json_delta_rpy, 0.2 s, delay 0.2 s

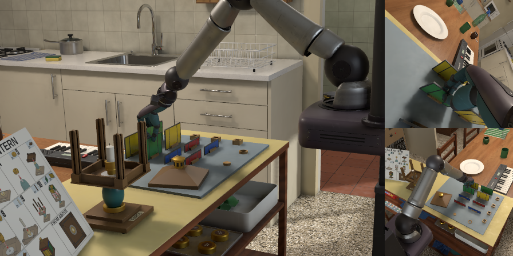R 701 -34 939, 0 -14 -99, 100 0 0, 0, tips 15 39 124, 24 53 126, 6 54 125, -9 40 63, -21 39 57. Base. Camera -282 1546 1460, 45 -86 -26, -89 -46 -3

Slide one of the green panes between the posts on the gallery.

{"arm": {"position": {"x": -1.6, "y": 5.4, "z": 27.5}, "rotation": {"roll": 0.0, "pitch": 0.0, "yaw": 0.5}, "ring": {"ring_x": 0.0, "ring_y": 0.0, "ring_z": -1.3}, "little": {"little_x": -0.2, "little_y": 0.2, "little_z": -1.3}}}
